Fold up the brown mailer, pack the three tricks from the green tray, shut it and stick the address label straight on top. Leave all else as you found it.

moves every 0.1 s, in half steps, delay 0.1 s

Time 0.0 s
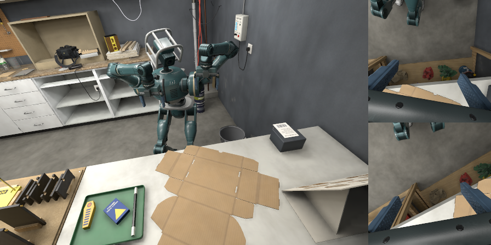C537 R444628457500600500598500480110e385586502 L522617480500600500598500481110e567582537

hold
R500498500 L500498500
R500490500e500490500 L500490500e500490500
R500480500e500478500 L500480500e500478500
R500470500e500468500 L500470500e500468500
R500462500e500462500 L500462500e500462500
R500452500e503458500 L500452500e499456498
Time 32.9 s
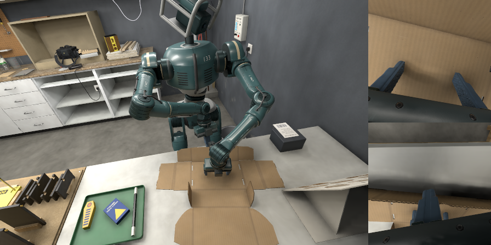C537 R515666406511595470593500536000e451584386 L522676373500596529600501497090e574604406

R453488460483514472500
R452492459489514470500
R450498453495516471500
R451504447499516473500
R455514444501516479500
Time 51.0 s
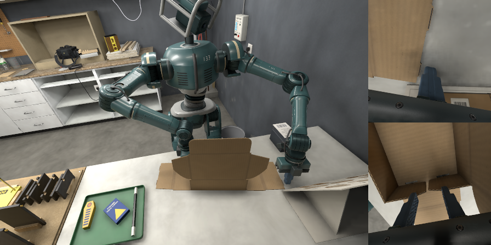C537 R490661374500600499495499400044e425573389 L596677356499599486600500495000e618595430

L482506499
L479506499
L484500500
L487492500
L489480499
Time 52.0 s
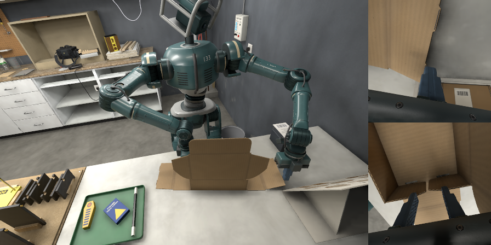C537 R490661374500600499495499400044e425573389 L593669357494599486600505496000e620592431

hold
L492502499
L489500499
L479488499502500512500
L466474502502500522500
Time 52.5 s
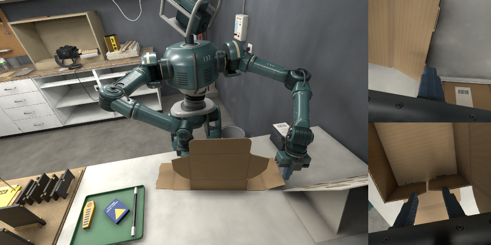C537 R490661374500600499495499400044e425573389 L592668357492599486600507495000e620592431

L454472503501500527500
L447480504501500527500
L439494507503502526500
L442504510503502523500
L449510507502500519500
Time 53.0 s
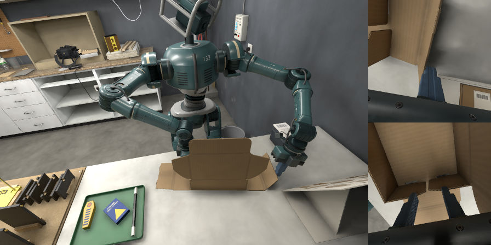C537 R490661374500600499495499400044e425573389 L581662358471595487596528495000e621592433

L460518504501500514500
L476528501
L493540501501500504500
L502546499
L502544499501500502500
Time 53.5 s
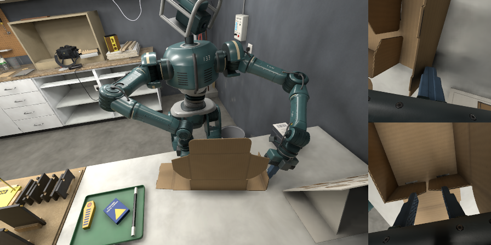C537 R490661374500600499495499400044e425573389 L575668359463592487593537496000e620597433

L500526500501500502500
L496504501500500500500
L489480499499500493500
L479458499499500486500
L469450499499500480500
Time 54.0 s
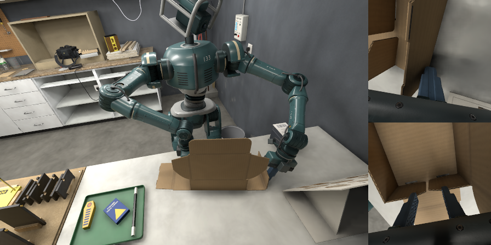C537 R490661374500600499495499400045e425573389 L574669359466593487594534496000e619598432

R498520501 L463452499497500477510
L458456498494500477507
L453462499491500476516
L453470499490498475500e479470471
L455476498487498474525
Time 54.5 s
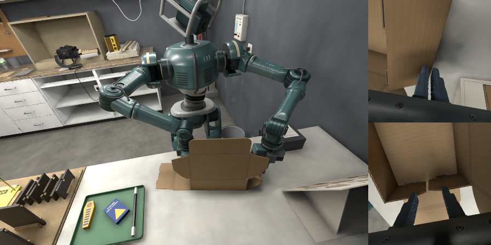C537 R490661374500600499495499400044e425573389 L564658360486598483599513495011e617590427

L456484496487500477500
L459492497488500479521
L462496497488500482500
L466500496488500484520
L475502497486500488500
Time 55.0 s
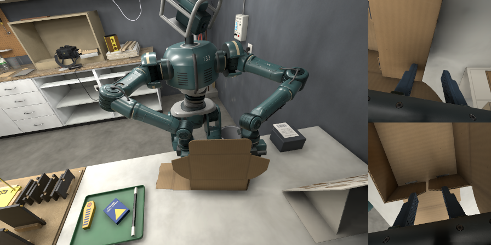C537 R490661374500600499495499400045e425573389 L554654360505596473600493495049e610586419

L480502498485502491521
L489506499485502494500
L496510498488502497510
L496522498490502500500
L496536498493500501486
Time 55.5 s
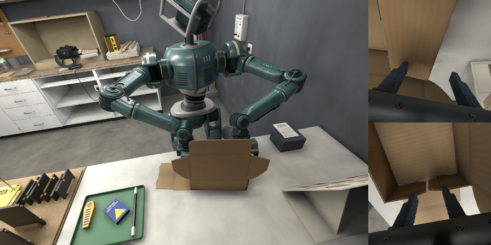C537 R490661374500600499495499400045e425573389 L550655360510591461599487495077e607587417

L497542500497500502500
L499542498500500503473
L502540499501500504500
L502538499500500503477
L503534498501500502500
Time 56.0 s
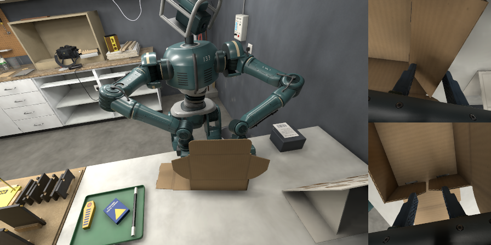C537 R490661374500600499495499400045e425573389 L549665360507591458599490495045e607592418

L505534496500500500484
L510536497
L514542499502500499490
L517542499503500498490
L518540501503500495490
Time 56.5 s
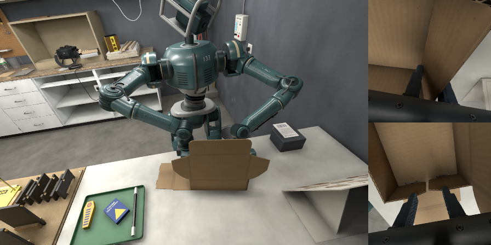C537 R491661374500600499495499400046e425573389 L550670360505590457600492495023e607595419

L516534500503498495491
L512528498
hold
hold
L509516498502500496495
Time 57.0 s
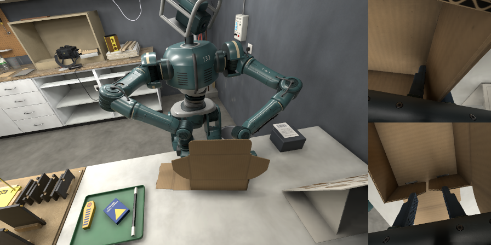C537 R491661374501600499495499400046e425573389 L551673360505591458600492495016e607597419

hold
hold
hold
L507524499
L509534498
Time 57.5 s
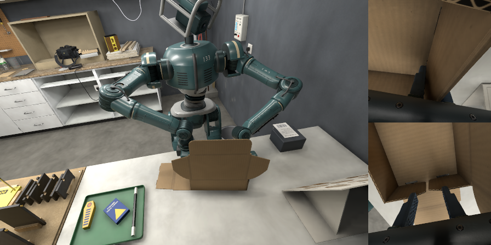C537 R491661374501600499495499400046e425573389 L551674360505591458600492495015e607596419

L510542500
L510548500
L509548498
L509546498
hold
